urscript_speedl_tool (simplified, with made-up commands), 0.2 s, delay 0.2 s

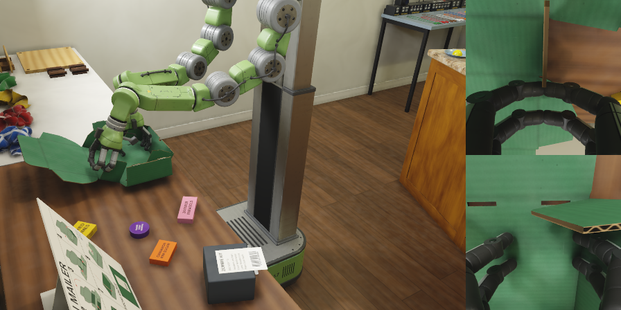R -348 784 1392, 0 100 0, 86 0 51, 70, tips 19 -43 145, 18 43 145, -18 45 145, -18 -43 145. L -407 727 1152, -41 88 -24, 50 0 -86, 0, tips 18 5 130, 18 -5 130, -18 -5 130, -18 6 130. Base. Camera 800, 2 50 87, 100 -3 0

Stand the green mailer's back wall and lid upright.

right: speedl(in_tool([0.000, 0.002, -0.001, 0.00, 0.00, 0.00]), a=5)
right: rq_move(90)
right: set_thumb([0.000, 0.000, 0.000])
right: set_index([0.000, 0.006, -0.004])
right: set_middle([0.000, 0.000, 0.000])
right: set_ring([0.000, 0.000, 0.000])
left: speedl(in_tool([0.087, -0.001, -0.064, 0.00, 0.00, 0.00]), a=5)
left: rq_move(255)
left: set_thumb([0.000, -0.006, -0.003])
left: set_index([0.000, 0.000, 0.000])
left: set_middle([0.000, 0.000, 0.000])
left: set_ring([0.000, 0.000, 0.000])
set_base([0.000, 0.000, 0.00])
